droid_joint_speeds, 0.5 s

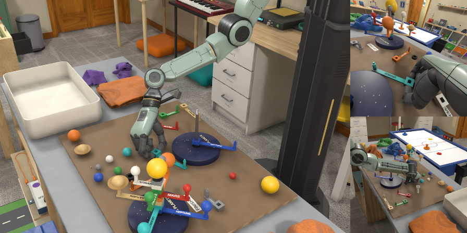R joints -14 25 47 43 -54 -43, 603 288 771, -26 27 -93, 72 69 0, 10, tips 22 36 129, 23 78 131, 8 52 89, -13 48 80. Torso joints 751. Base. Camera 691 1274 1543, -13 -84 -53, -99 16 0

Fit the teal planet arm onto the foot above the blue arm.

[0.00, -0.05, 0.19, -0.06, -0.10, 0.11, 0.94, 0.000, 0.005, -0.002, 0.001, -0.007, -0.003, 0.000, 0.000, -0.016, 0.000, 0.000, -0.010, 0.000, 0.000, 0.000, 0.000]
